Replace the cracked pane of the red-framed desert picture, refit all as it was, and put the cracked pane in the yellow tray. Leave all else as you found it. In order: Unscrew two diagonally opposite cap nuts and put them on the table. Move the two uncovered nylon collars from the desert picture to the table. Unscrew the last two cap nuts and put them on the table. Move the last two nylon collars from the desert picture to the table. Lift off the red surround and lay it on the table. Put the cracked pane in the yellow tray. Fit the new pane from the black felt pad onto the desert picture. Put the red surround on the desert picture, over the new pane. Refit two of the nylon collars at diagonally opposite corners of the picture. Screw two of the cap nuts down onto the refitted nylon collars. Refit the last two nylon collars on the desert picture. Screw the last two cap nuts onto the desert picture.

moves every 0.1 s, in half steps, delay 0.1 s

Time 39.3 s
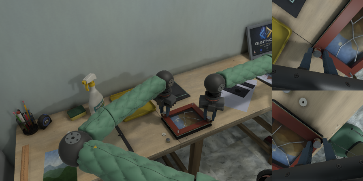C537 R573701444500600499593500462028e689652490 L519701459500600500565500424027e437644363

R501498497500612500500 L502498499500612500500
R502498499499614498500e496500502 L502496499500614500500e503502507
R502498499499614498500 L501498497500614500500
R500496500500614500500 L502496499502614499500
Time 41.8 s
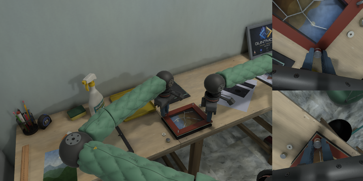C537 R573701444500600500481500402020e689651491 L519701459500600500439500421020e437645363

R501498497498386501500e502508499 L501496497500386500500e502500504
R502498499498384501500 L502496499500384500500
R502498499500386500500 L501498497500386500500e502500506
R502498499500386500500 L501498497500384500500
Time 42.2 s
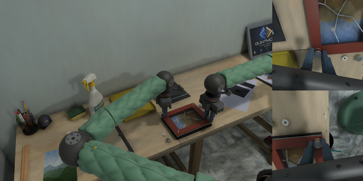C537 R573701444500600500559500420020e689651491 L519701459500600500517500401020e437644363

R501498497500386500500 L501496497500386500500e502498504
R501498497500386500500e503506501 L501496497500386500500
R501498497500384500500 L501496497500384500500
R501498497500386500500 L502496499500386500500
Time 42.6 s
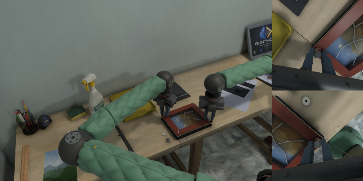C537 R573701444500600500600500490020e689652490 L519701459500600500584500446020e437643363

R501498497500384500500 L502498499500386500500
R502498499500384500500 L502496499500386500500e502504506
R501498497500388500500e498504501 L502496499500388500500
R501498497500388500500 L504496498500386500500e502500506
